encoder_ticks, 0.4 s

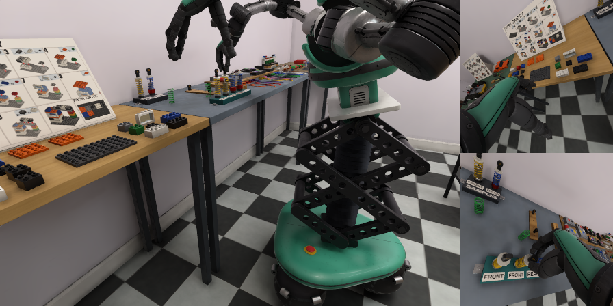R joints 137 34 -109 116 81 -95 116, 503 -111 935, -1 0 -100, 77 -63 0, 15, tips 15 30 125, 25 60 126, 6 61 126, -10 41 57, -22 41 51. L joints 120 114 -68 130 92 -89 27, 362 431 1021, -1 -1 -100, -98 -19 1, 96, tips 15 12 123, 21 -106 124, 4 -106 125, -13 -107 122, -28 -104 102. Torso joints 148. Base. Camera 139 951 1042, 29 -87 -41, -95 -30 -3
3606,2436,803,3372,2968,963,3371,15,15,30,125,25,60,126,6,61,126,-10,41,57,-22,41,51,3410,3343,1274,3528,3097,1037,2358,96,15,12,123,21,-106,124,4,-106,125,-13,-107,122,-28,-104,102,148,0,0,2048

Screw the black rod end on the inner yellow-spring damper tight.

3592,2644,817,3475,2902,1259,2834,25,15,26,124,24,68,126,6,67,126,-10,41,64,-21,40,56,3410,3342,1275,3528,3097,1036,2358,96,15,12,123,21,-106,124,4,-106,125,-13,-107,122,-28,-104,102,148,0,0,2048
